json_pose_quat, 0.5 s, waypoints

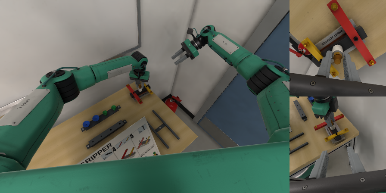R 727 -251 229, -11 76 -64, 99 15 1, 40. L 668 -33 87, 0 0 -100, 32 95 0, 24. Base. Camera 129 -9 742, 57 -6 -82, -10 -99 0
{"right": {"position": [0.727, -0.251, 0.229], "rotation": [0.320, -0.590, -0.687, -0.279], "gripper": 0.040}, "left": {"position": [0.668, -0.033, 0.087], "rotation": [0.002, 0.161, 0.987, 0.000], "gripper": 0.024}, "base": [0.000, 0.000, 0.000]}

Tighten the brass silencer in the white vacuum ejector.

{"left": {"position": [0.669, -0.034, 0.087], "rotation": [0.000, -0.383, 0.924, -0.001]}}
